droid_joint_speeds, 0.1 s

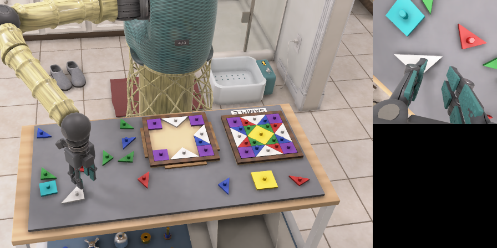R joints 115 58 54 97 102 75 -4, 760 -424 917, -1 0 -100, -61 79 1, 40. Torso joints 615. Base. Camera 1800 -341 2124, -71 17 -68, 18 98 6

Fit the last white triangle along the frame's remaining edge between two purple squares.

[-0.08, 0.07, -0.02, -0.20, 0.03, -0.11, -0.18, 0.64, 0.000, 0.000, 0.000, 0.00]
